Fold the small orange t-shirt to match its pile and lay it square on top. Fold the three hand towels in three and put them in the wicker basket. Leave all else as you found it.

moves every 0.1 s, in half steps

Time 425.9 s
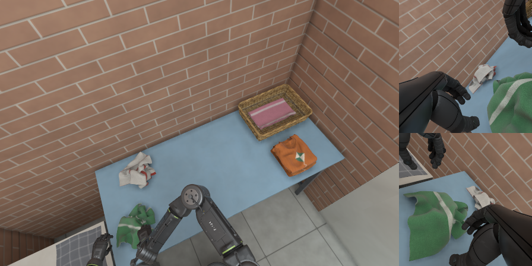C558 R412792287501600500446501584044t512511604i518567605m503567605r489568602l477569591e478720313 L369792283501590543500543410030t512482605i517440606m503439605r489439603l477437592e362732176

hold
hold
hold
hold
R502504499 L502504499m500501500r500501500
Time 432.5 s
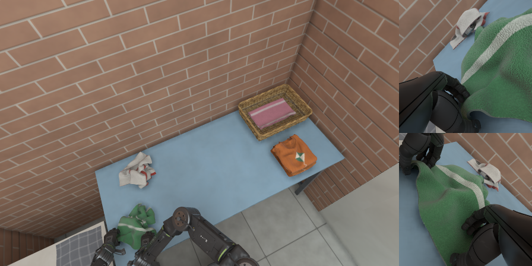C558 R405827286500600500475500597039t513514604i518566605m504565605r489564602l477565591e466746299 L363828292498600506525506403037t512486604i518436605m503436605r489436603l476434592e367743207

R501506502t500504500i500495500m500495500r500495500l500494500 L504508498508500503500t500496500i500505500m500505500r500506500l500504500
Rt500504500i500495500m500495500r500495500l500494500 L502508499508500503500i500505500m500505500r500506500l500505500
R501506502t500504500i500495500m500495500r500495500l500495500 L500508500508500503500i500505500m500505500r500506500
Rt500504500i500495500m500495500r500495500l500495500 L501508502508500503500t501496500i500505500m500505500r500506500l501505500
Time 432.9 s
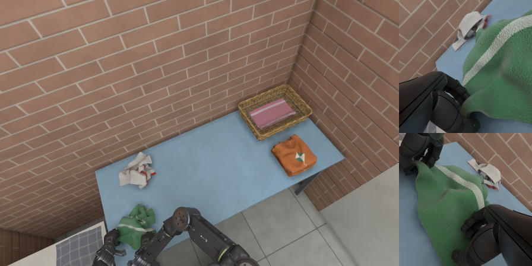C558 R405826286500600500475500597030t513518604i518563605m504560605r489558602l477558591e466746299 L363828292497599510525510404031t512485604i518441605m503442605r489443603l476439592e367745204

R502506504t500504500i500495500m500495500r500495500l500495500 L502508504510500502500i500505500m500505500r500506500l501505500
Rt500504500i500495500m500495500r500495500 L502508504510500502500t500495500i500506500m500505500r500506499l500505500
R502506504t500504500i500495500m500495500r500495500l500496500 L500508504511500504500i500506500m500505500r500506499l500505500
Rt500504500i500495500m500494500r500495500l500496500 L501508502511500504500t501494500i500506500m500505500r500506500l500505500
